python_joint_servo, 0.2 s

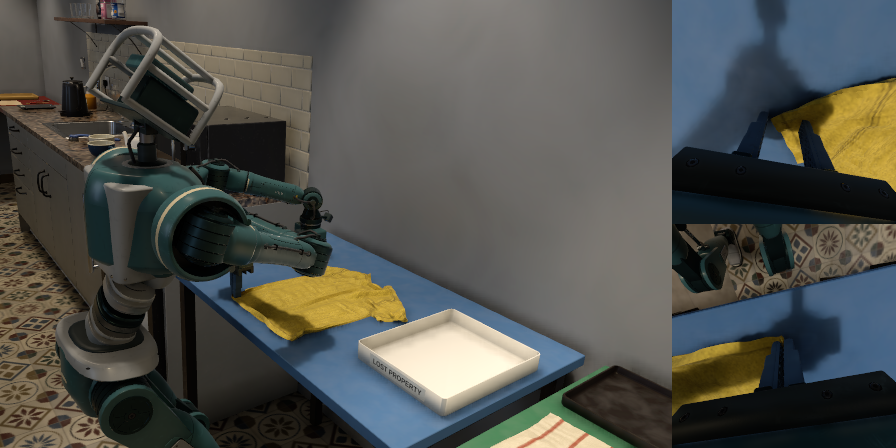R joints 69 -6 -91 93 68 -92 99, 305 126 815, 1 1 -100, -1 100 1, 3. L joints 84 22 -100 53 -88 77 31, 601 200 816, -1 1 -100, 0 -100 -1, 40. Torso joints 354. Base. Camera -413 -1198 1507, 59 74 -31, 79 -61 5
right.servo_j([1.196, -0.111, -1.591, 1.627, 1.194, -1.607, 1.728])
right.gripper.move(0.003)
left.servo_j([1.458, 0.393, -1.744, 0.924, -1.531, 1.350, 0.534])
left.gripper.move(0.040)
torso.move(0.354)
base.move(0.000, 0.000, 0.000)

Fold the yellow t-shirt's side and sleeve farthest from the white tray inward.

right.servo_j([1.194, -0.109, -1.594, 1.624, 1.193, -1.605, 1.725])
right.gripper.move(0.005)
left.servo_j([1.452, 0.386, -1.745, 0.912, -1.531, 1.348, 0.529])
